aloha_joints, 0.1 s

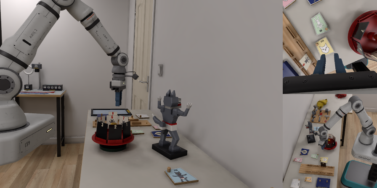R joints -40 25 110 0 45 48, 436 316 163, 0 0 -100, -13 -99 0, 22. Torso joints 505. Camera 579 -691 351, -3 99 -13, 100 3 5
[-0.701, 0.434, 1.924, -0.007, 0.783, 0.836, 0.20, 0.505]

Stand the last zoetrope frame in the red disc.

[-0.822, 0.488, 1.845, -0.007, 0.807, 0.738, 0.20, 0.505]
